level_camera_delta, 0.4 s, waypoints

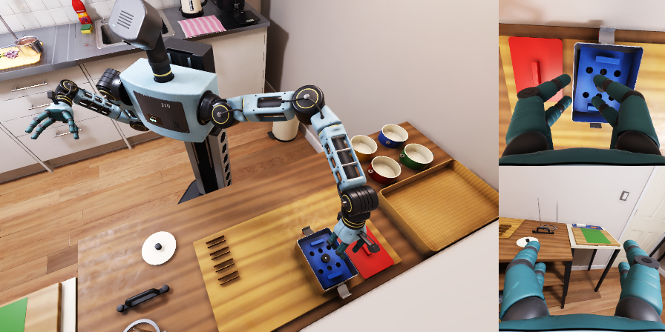R -715 614 636, 16 14 -98, -96 -19 -19, 112, tips 19 -66 131, 19 66 131, -19 66 131, -19 -66 131. L 292 748 262, 9 98 -20, -90 -1 -43, 30, tips 19 23 131, 19 -23 131, -19 -23 131, -19 23 131. Base. Camera 1706, 0 79 62, 100 1 0

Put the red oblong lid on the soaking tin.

R500500500500500500500 L600510527450503476499i500500500m500500500r500500500 B500500500
